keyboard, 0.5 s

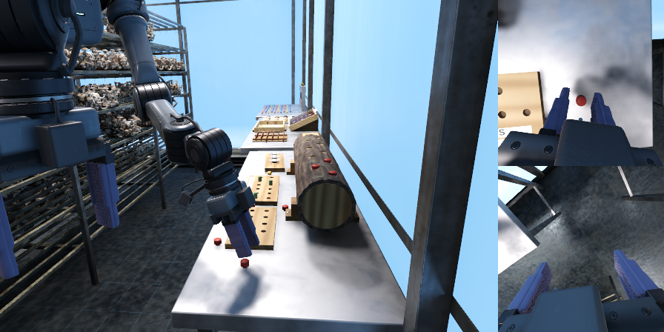R -193 149 292, 0 100 0, -50 0 -87, 94. L -15 332 579, 32 94 -12, -36 0 -93, 34. Base. Camera 381, -1 28 96, 100 4 0

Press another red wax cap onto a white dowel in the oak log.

L> a1 f2 s2
